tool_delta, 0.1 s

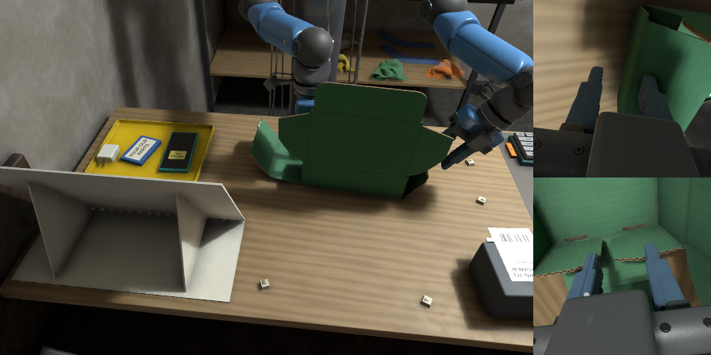R 88 602 730, -1 99 -11, -17 -11 -98, 46. L 374 598 673, -51 85 10, -84 -52 17, 39. Base. Camera 683, 0 70 71, 100 0 0

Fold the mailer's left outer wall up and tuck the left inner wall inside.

R499499503501500500500 L500527512501500500501 B500500500
